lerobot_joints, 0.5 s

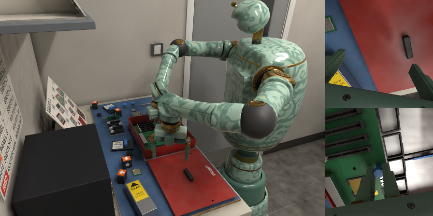R joints 103 -2 -119 78 127 -76 -15, 462 39 76, 0 0 -100, -94 -35 0, 14. L joints 107 62 -111 114 -117 93 -78, 423 308 130, 0 0 -100, -98 18 0, 110. Torso joints 374. Base. Camera 467 1027 703, -2 -89 -46, -100 2 1
{"right_j1.pos": 103.2, "right_j2.pos": -2.0, "right_j3.pos": -118.6, "right_j4.pos": 77.7, "right_j5.pos": 126.6, "right_j6.pos": -75.6, "right_j7.pos": -15.4, "right_grip.pos": 13, "left_j1.pos": 106.9, "left_j2.pos": 62.4, "left_j3.pos": -111.1, "left_j4.pos": 113.8, "left_j5.pos": -117.4, "left_j6.pos": 93.5, "left_j7.pos": -77.8, "left_grip.pos": 100, "t1.pos": 374.5, "forward.pos": 0.0, "left.pos": 0.0, "turn_left.pos": 0.0}

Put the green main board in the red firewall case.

{"right_j1.pos": 100.7, "right_j2.pos": -2.7, "right_j3.pos": -119.5, "right_j4.pos": 76.4, "right_j5.pos": 123.8, "right_j6.pos": -73.9, "right_j7.pos": -15.6, "right_grip.pos": 0, "left_j1.pos": 106.9, "left_j2.pos": 62.4, "left_j3.pos": -111.2, "left_j4.pos": 113.8, "left_j5.pos": -117.4, "left_j6.pos": 93.5, "left_j7.pos": -77.7, "left_grip.pos": 100, "t1.pos": 374.5, "forward.pos": 0.2, "left.pos": 0.1, "turn_left.pos": 0.0}
